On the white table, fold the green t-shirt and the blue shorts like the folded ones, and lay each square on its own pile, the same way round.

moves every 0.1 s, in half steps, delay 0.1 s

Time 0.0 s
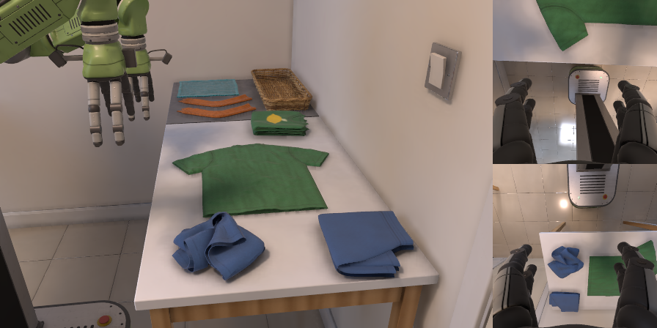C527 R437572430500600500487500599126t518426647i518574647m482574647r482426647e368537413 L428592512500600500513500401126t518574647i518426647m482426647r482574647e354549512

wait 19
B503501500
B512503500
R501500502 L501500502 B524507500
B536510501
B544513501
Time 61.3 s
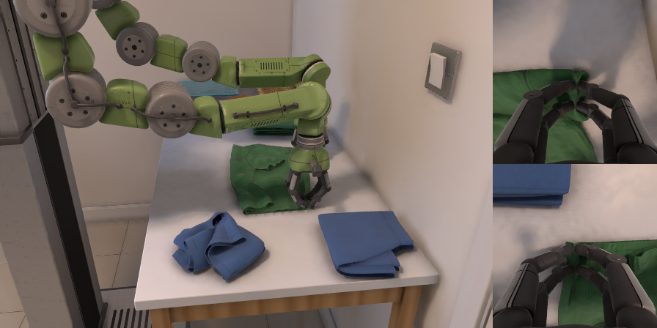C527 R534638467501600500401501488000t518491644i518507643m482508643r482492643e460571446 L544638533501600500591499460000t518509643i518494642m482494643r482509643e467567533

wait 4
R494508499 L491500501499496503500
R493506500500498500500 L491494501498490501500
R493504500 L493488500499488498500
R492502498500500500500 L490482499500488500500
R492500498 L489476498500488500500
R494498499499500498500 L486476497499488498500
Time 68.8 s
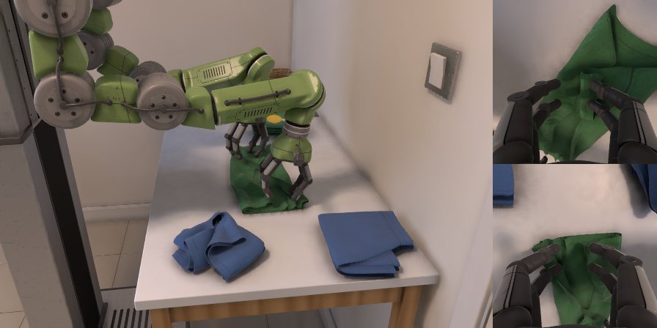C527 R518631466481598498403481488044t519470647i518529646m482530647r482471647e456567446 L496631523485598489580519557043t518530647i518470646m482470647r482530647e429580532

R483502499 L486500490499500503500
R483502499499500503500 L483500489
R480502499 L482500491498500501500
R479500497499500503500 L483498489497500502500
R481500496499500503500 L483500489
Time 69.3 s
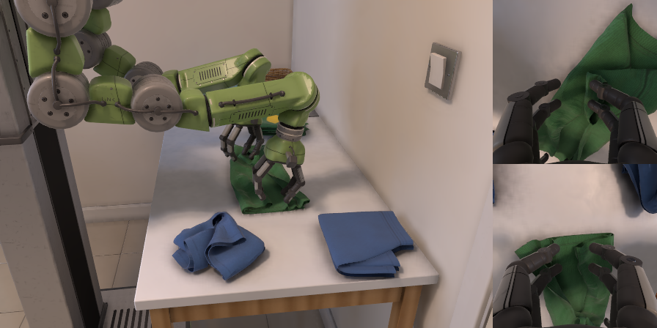C527 R513632466479598497403479488044t519470647i518530646m482530647r482470647e452567445 L491631520483598487580521557043t518530647i518470646m482470647r482530647e426581532

R482500498499500503500 L483500489499500503500
R482500498 L484500491498500504500
R484500498501500502500 L486500493
R484500498501500504500 L487500492
R486498497 L488498493498500501500
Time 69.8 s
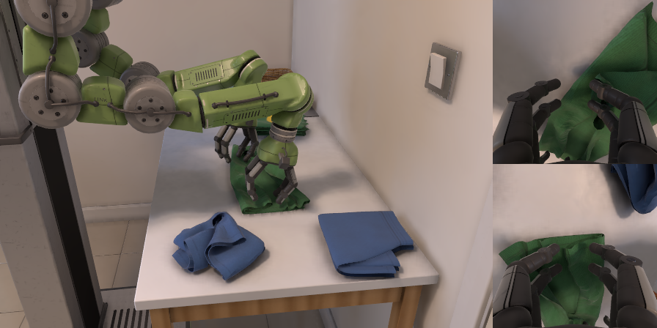C527 R508632465476597497404476488044t519470647i518530646m482530647r482470647e450568444 L488632517481597486579523556043t518530647i518470646m482470647r482530647e423581531

R489498498 L489498495
L493500497
hold
hold
hold
L499498498
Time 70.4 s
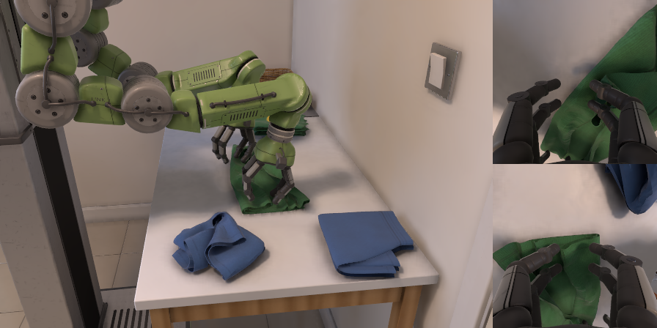C527 R507632465476597497404476488044t519470647i518530646m482530647r482470647e449567444 L486632517480597485579524556043t518530647i518470646m482470647r482530647e422581531

hold
R497494499t500499500i500502500m500502500r500498500 L496496498
R497486499 L489494495
R498480501t500497500i500503500m500503500r500497500 L487492492
R498474501 L487490492
R501476502t500497500i500503500m500503500r500497500 L491488494500502500500
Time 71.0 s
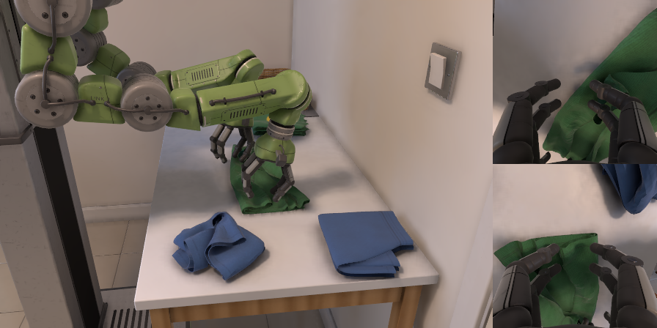C527 R507629465476597497404476488048t519468647i518532646m482532647r482468647e449566444 L485630515480597486579524556043t518530647i518470646m482470647r482530647e421580531

R504480502500498500500t500498500i500503500 L495486496
R506486501t500497500i500504500m500504500r500496500 L499484498501502502500
R507494503 L504480502
R512498504t500496500i500504500m500504500r500496500 L508480504500502500500
R518498505 L513480508500504500500
